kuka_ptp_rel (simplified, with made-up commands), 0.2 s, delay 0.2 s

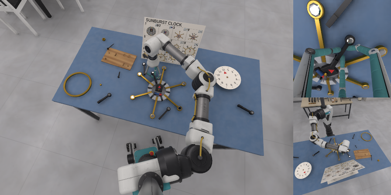R joints 91 33 -81 65 -95 102 -63, 639 -189 840, -16 -6 -99, 9 -100 5, 19, tips 0 -10 197, 16 11 200, -16 10 200. Torso joints 255. Base. Camera 141 -19 1753, 35 -8 -93, -22 -98 0

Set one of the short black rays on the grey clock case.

PTP_REL {A1 0.38, A2 0.04, A3 0.13, A4 0.24, A5 0.20, A6 0.45, A7 0.22}
GRIP(26.8)
SET_thumb({thumb_x 0.0, thumb_y -5.2, thumb_z 0.6})
SET_index({index_x 3.4, index_y 1.7, index_z -0.1})
SET_middle({middle_x -4.2, middle_y 1.9, middle_z 0.1})
